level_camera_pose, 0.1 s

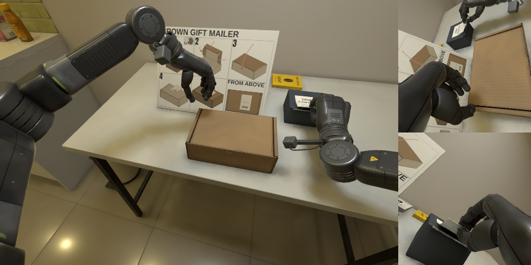R 334 373 450, 22 57 79, 15 -82 55, 0, tips 15 41 123, 21 53 125, 5 53 125, -12 49 121, -28 51 109. L -16 313 447, 0 100 0, -96 0 -27, 24, tips 15 -27 125, 21 -66 125, 4 -66 126, -13 -67 122, -27 -69 109. Base. Head 16 36. Camera 475, -4 72 70, 100 5 0
R583593363522557579515418555000t500500500i500500500m500500500r500500500l500500500 L496578362500600500404500473024t500500500i500500500m500500500r500500500l500500500 B500500500 E500500

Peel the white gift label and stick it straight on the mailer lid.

R583587361t501507498i500495498m500498499r500500501l500501500 Li500500501m500501500 E500501
